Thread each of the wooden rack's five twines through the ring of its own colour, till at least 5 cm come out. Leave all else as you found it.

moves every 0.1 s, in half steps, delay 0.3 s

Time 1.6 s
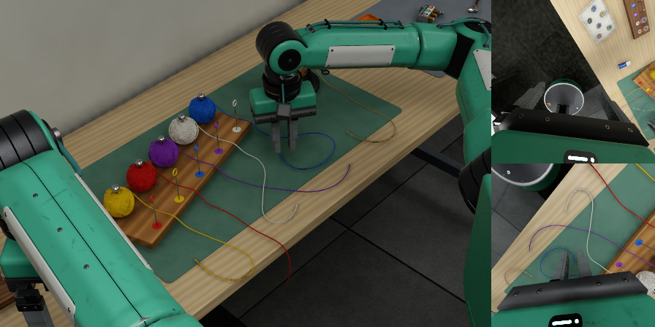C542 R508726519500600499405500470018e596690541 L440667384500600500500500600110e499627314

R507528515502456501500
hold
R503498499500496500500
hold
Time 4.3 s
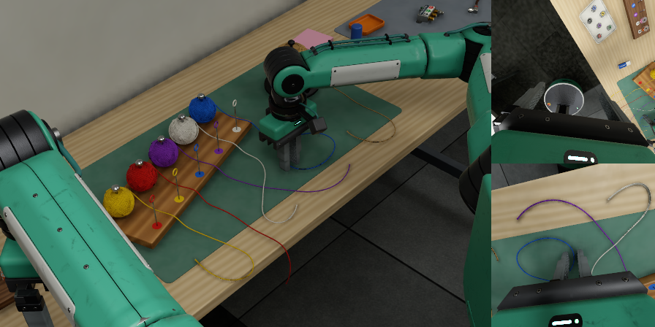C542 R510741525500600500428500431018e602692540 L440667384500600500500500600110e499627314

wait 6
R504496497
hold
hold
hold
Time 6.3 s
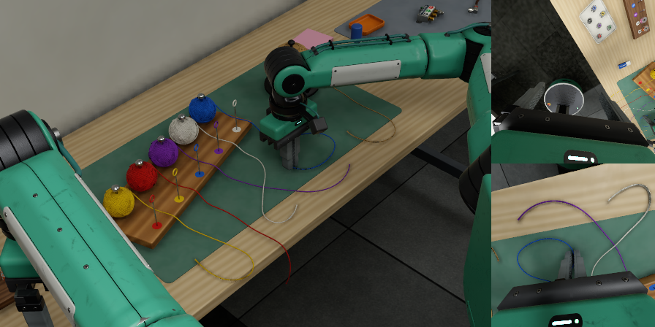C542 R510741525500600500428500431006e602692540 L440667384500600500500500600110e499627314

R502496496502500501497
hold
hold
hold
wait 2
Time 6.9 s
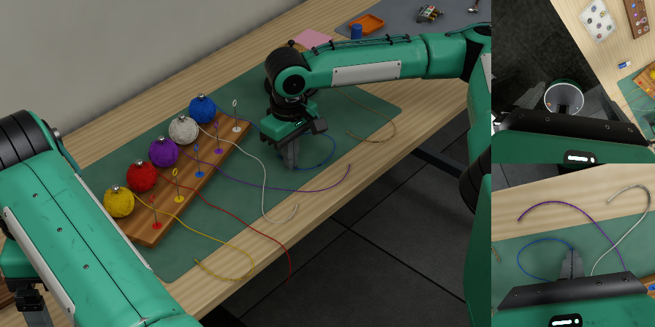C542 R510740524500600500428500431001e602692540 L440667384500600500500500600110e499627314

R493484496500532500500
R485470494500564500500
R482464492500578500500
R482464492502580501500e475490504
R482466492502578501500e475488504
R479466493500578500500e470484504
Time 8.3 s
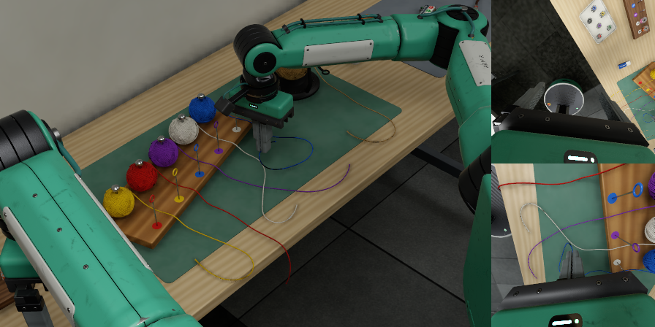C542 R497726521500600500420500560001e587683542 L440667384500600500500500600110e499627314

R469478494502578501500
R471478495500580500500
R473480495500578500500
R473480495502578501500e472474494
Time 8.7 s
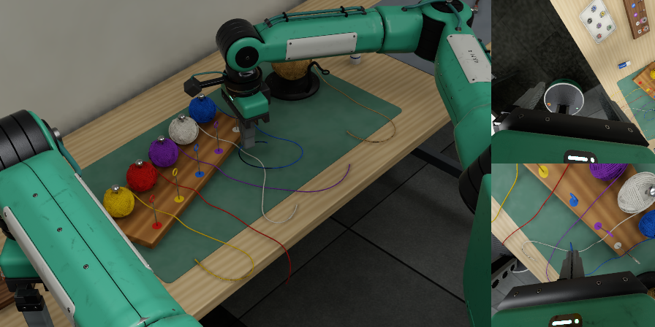C542 R490723521500600500466500594001e580678542 L440667384500600500500500600110e499627314

R472480496502576501500
R465480501502568501500
R451490514500544500500
R432496529
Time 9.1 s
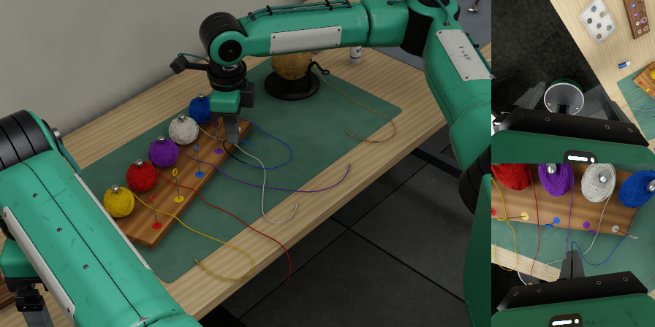C542 R483719520500600500524500597001e573674541 L440667384500600500500500600110e499627314

R417500539
R410502544
R406502547e408468463
R406502547e403472456
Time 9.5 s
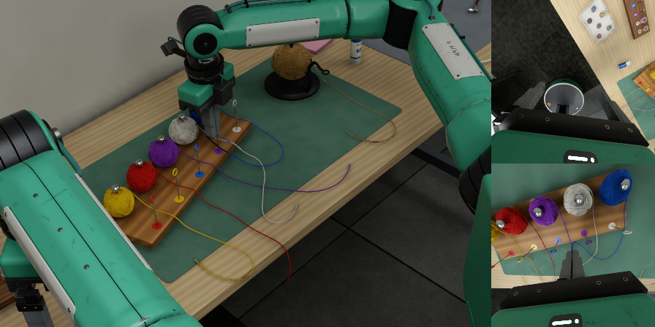C542 R472716523500600500555500584001e563668539 L440667384500600500500500600110e499627314

R415500542
R428502536
R450500525502500501500
R470498513500502500500
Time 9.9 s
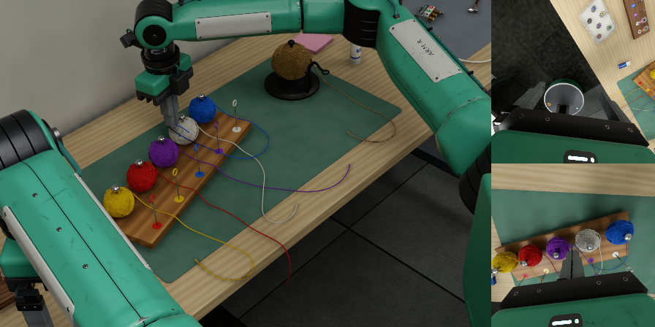C542 R452717533501600499555500584001e545662532 L440667384500600500500500600110e499627314

R504496497497502496500
R537496482497504494500
R567494466492508489500
R583494457490510485500e548502529
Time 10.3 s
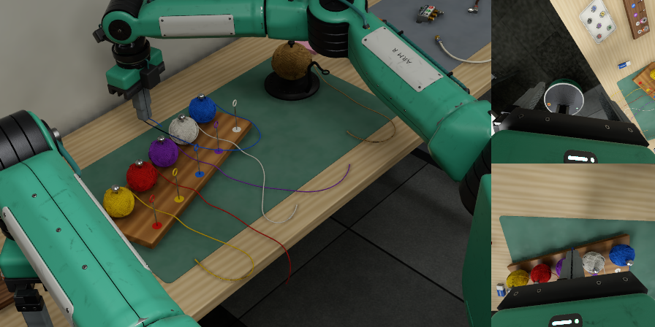C542 R440718539501600499556500583001e532662524 L440667384500600500500500600110e499627314

R578494458490510485500e542500523
R564494467491508488500e532502517
R537496479493506492500
R515498490497502496500
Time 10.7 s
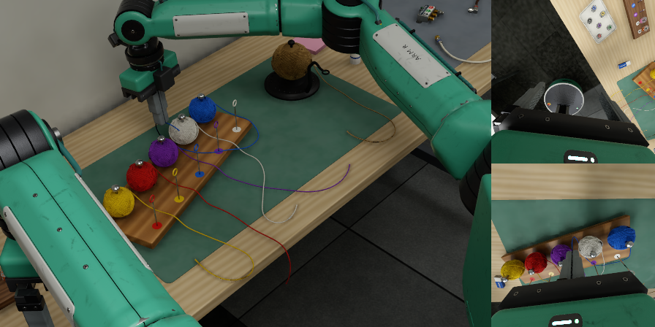C542 R452718533508599494559500580001e540662529 L440667384500600500500500600110e499627314

hold
hold
hold
hold
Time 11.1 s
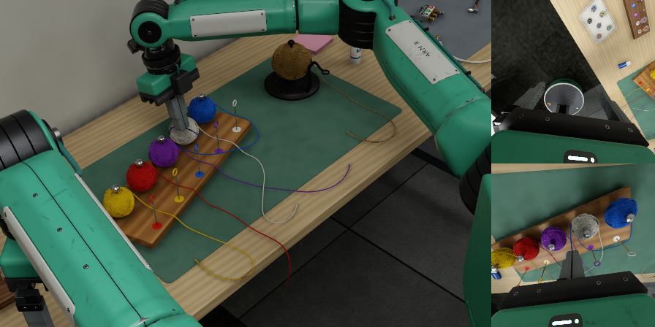C542 R460717529514598489563500578001e546662532 L440667384500600500500500600110e499627314

R495498484
R487498470
R483496465
R487496470
R494496481
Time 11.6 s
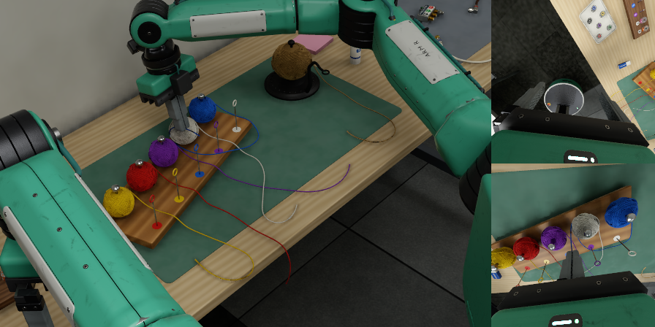C542 R459717527514598489563500578001e544662531 L440667385500600500500500600110e499627314

R499498493
hold
hold
R497496514
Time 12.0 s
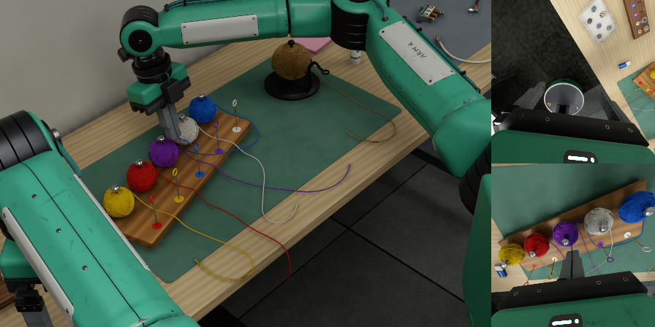C542 R456717522514598489563500578001e542662530 L440667384500600500500500600110e499627314

R492494527
R489494533
R488494530
R493496517
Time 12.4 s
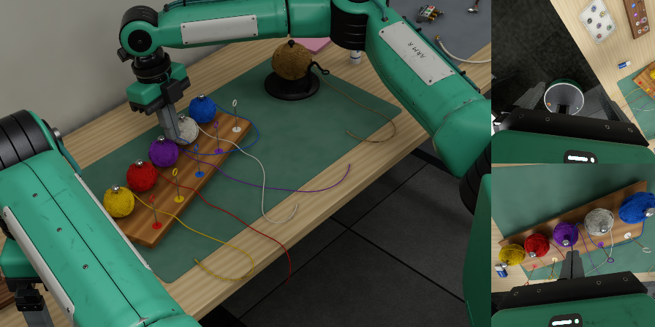C542 R456717523514598489563500578001e541662530 L440667384500600500500500600110e499627314

hold
hold
R503496499
hold
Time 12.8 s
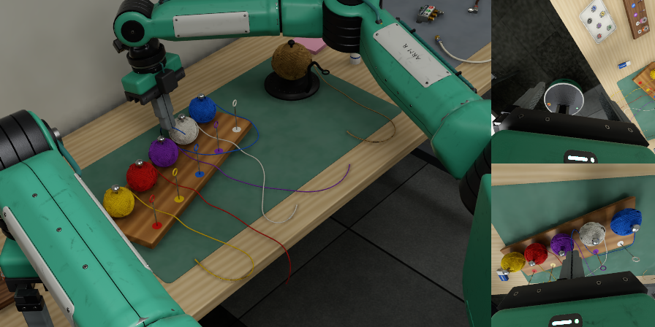C542 R453717529514598489563500578001e539662528 L440667384500600500500500600110e499627314

hold
R515498485
R526498473
R521498466e513494505
R508498465
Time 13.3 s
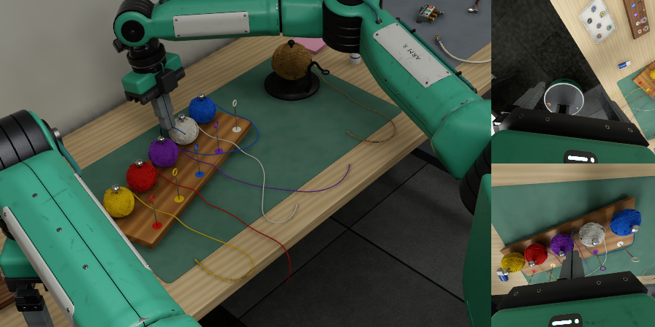C542 R453717530514598489563500578001e539662528 L440667384500600500500500600110e499627314

R500498475
R501498489
hold
hold
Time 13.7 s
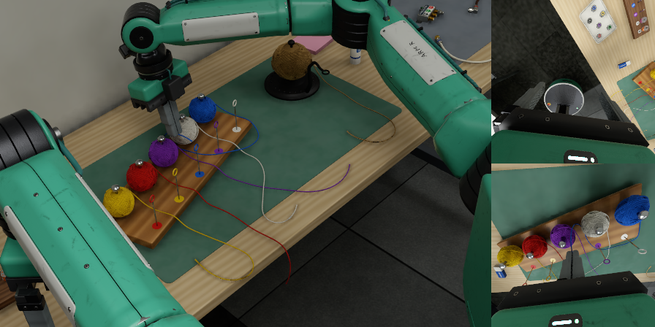C542 R456717523514598489563500578001e542661530 L440667384500600500500500600110e499627314

hold
hold
hold
hold
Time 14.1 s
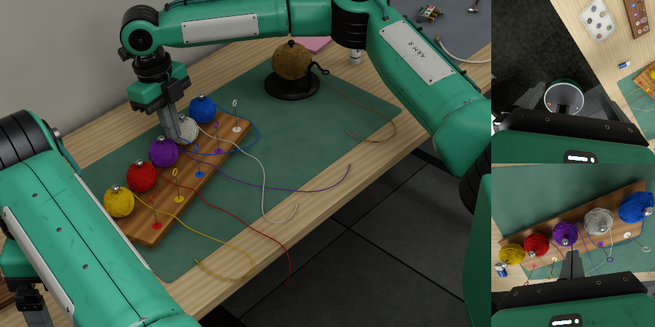C542 R456717522514598489563500578001e542661530 L440667385500600500500500600110e499627314

R501496498
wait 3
R508500493
R515502490
R516502491
R516502491
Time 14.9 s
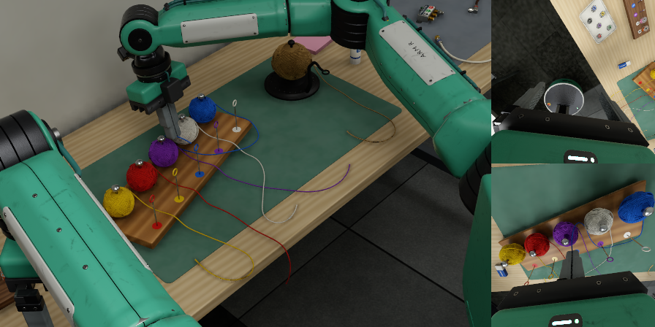C542 R456717522514598489563500578001e542661530 L440667384500600500500500600110e499627314

R519504486501498503500
R525504484503492504500
R527502480508476511500
R522498480511464517500
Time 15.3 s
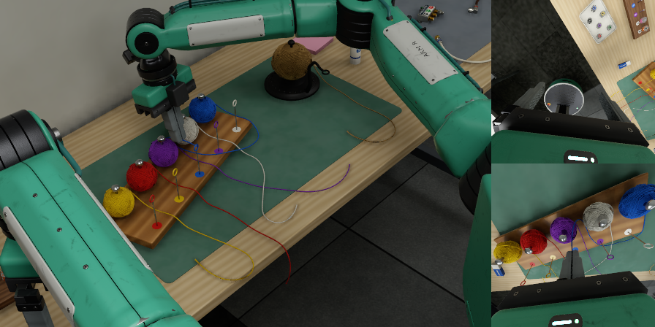C542 R459718521514598489563500578001e544662531 L440667384500600500500500600110e499627314

R515496485507474513500
hold
hold
R501500498500500500500
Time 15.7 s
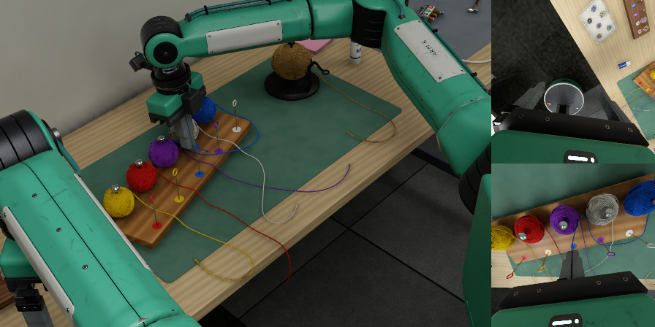C542 R463719517507600496550500587001e551664535 L440667384500600500500500600110e499627314

hold
R503496499502500501531
hold
hold
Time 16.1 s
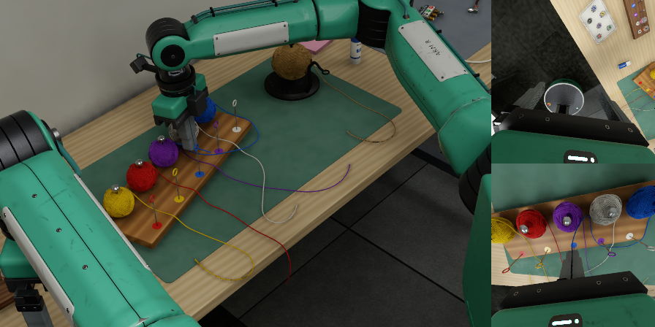C542 R464719516506600497546500589001e553664535 L440667384500600500500500600110e499627314

hold
R505500496
R516508491501500503500
R528516486503500506500
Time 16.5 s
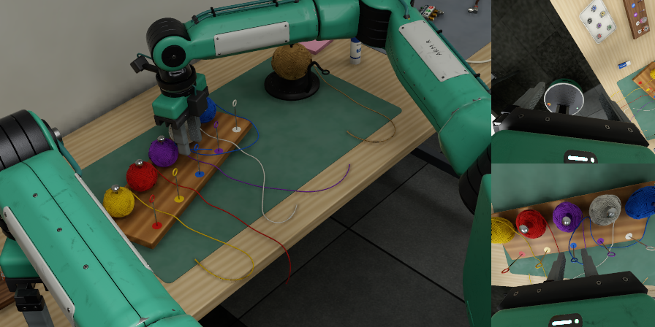C542 R464719517505600498546500589032e553664535 L440667384500600500500500600110e499627314

R530518487504500509500
R526516487503500506500
R514508492
hold
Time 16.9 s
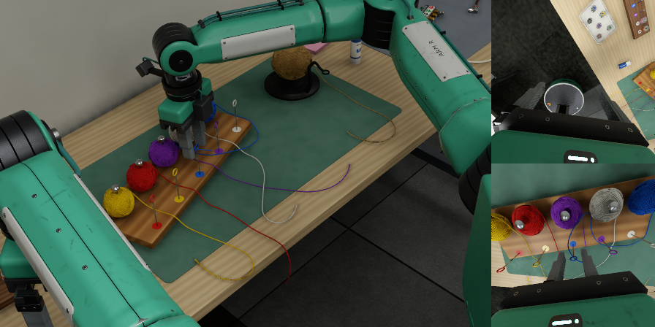C542 R467721515503600499546500589032e556666537 L440667384500600500500500600110e499627314

R503498499500500500476
R504498497
hold
hold
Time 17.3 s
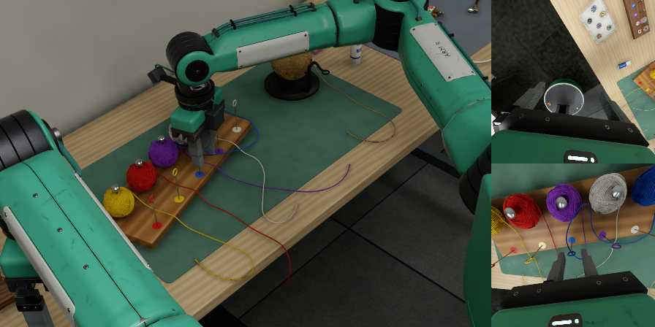C542 R470724514500600500546500589032e560668538 L440667384500600500500500600110e499627314

R501496498
hold
hold
R503498499500500500497
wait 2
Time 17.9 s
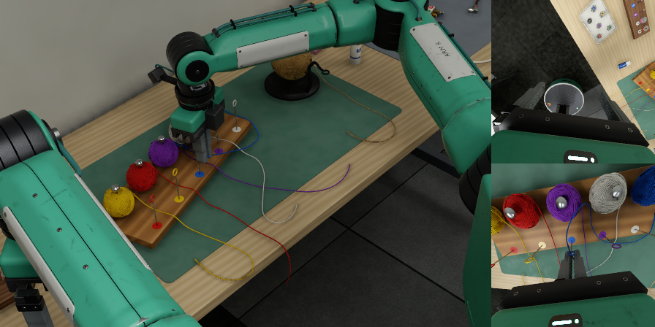C542 R470724514500600500546500589006e560668538 L440667384500600500500500600110e499627314

hold
R517506489
R537516479
R550524475
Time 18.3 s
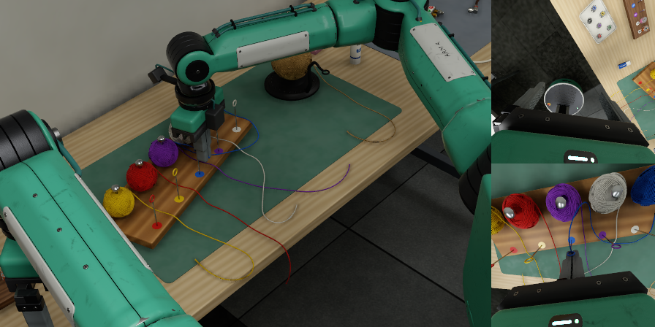C542 R470724514500600500546500589001e560668538 L440667384500600500500500600110e499627314

R554526473
R555528471
R553526470
R548524474
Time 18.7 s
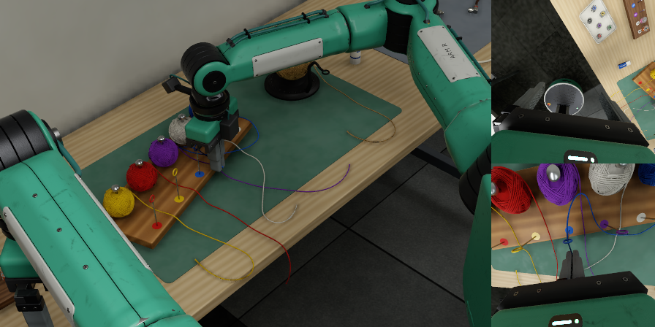C542 R478728510500600500546500589001e564671539 L440667384500600500500500600110e499627314

R538518480
R523510487
hold
hold
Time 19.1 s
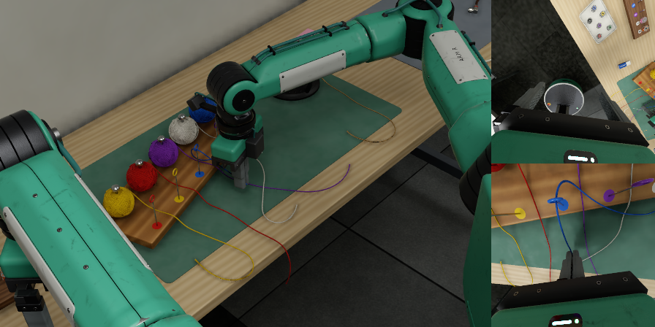C542 R488734504500600500546500589001e572675541 L440667384500600500500500600110e499627314

hold
hold
R503496499500500500516
hold
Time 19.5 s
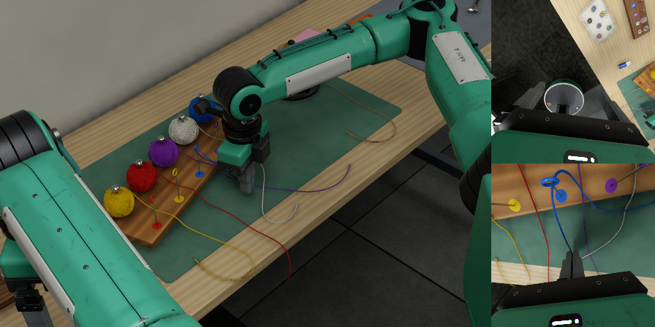C542 R489735503500600500546500589001e574676541 L440667384500600500500500600110e499627314

hold
hold
R505494496499492502500
R514482487499466502500
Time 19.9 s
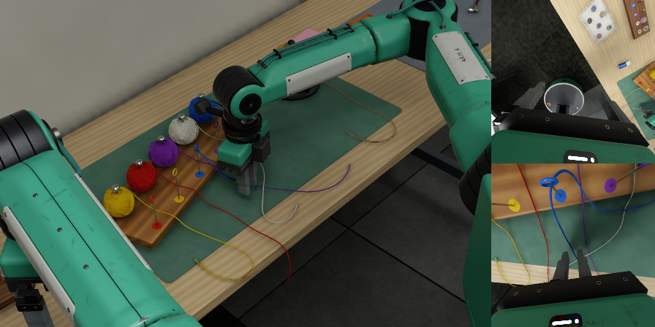C542 R490735503501600500546500589017e574676541 L440667384500600500500500600110e499627314

R525474479500442500500
R532474474500430500500
R533480473500428500500
R536488472500428500500
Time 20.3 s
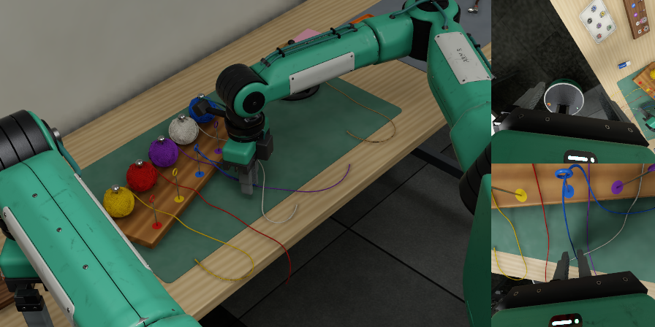C542 R491733502500600500531500595017e575677541 L440667384500600500500500600110e499627314

R538494468500430500500
R541496468500430500500
R541498468500430500500
R539498471498434499500
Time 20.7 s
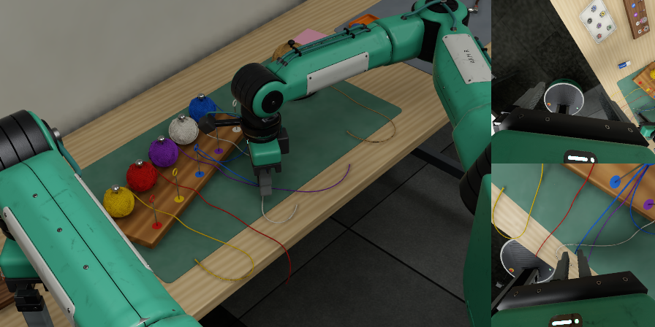C542 R498730496500600500478500598017e579678542 L440667384500600500500500600110e499627314

R534498475499444497500
R521498486501470498500
R507498495500490500500
hold
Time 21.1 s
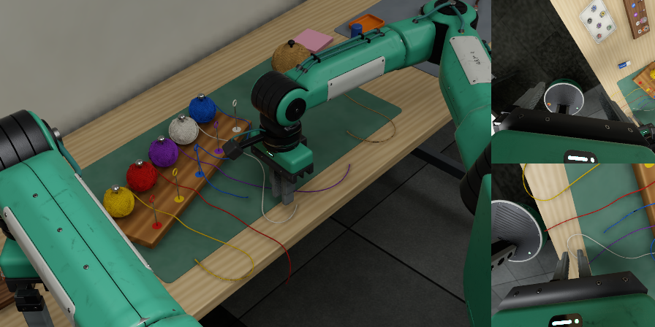C542 R506730490500600500434500575017e583680542 L440667384500600500500500600110e499627314

hold
hold
hold
hold
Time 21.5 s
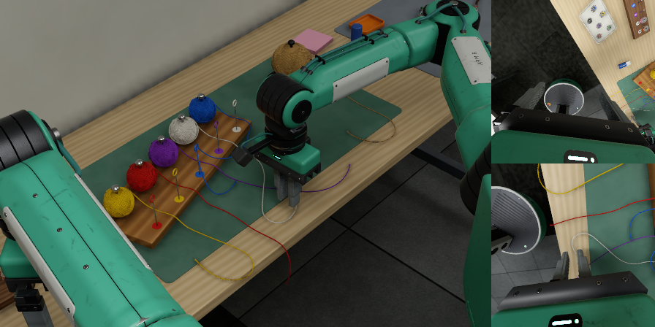C542 R508730489500600500427500569017e584680542 L440667384500600500500500600110e499627314

R502514496
R501530494
R503536495
R502530496
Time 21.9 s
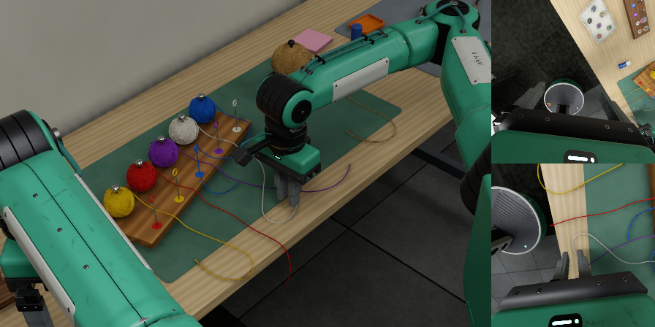C542 R508730489500600500428500569017e584680542 L440667384500600500500500600110e499627314

R502518496
hold
hold
hold
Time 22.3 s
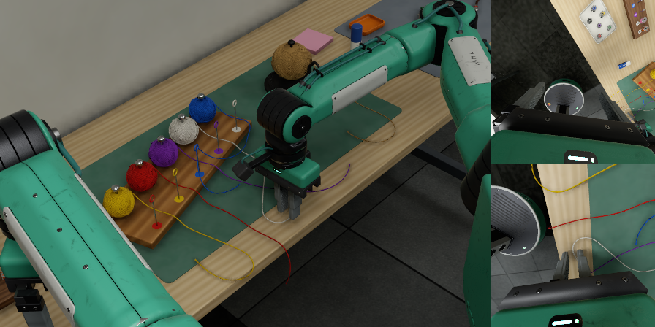C542 R508738488500600500428500569017e584680542 L440667384500600500500500600110e499627314

R503500499
R503504499
R501508498
R501508498
R501508498
R503508499
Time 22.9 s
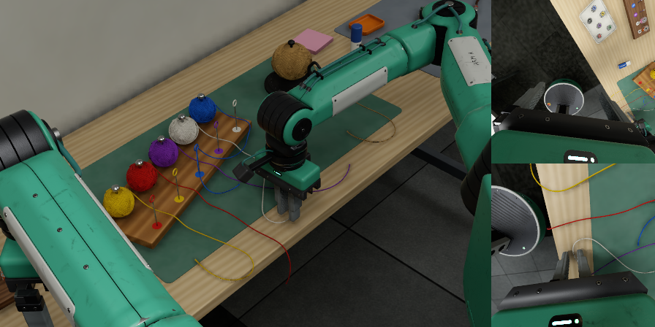C542 R508738488500600500428500569017e584681542 L440667384500600500500500600110e499627314

R503508499
R503508499
R501498498
hold
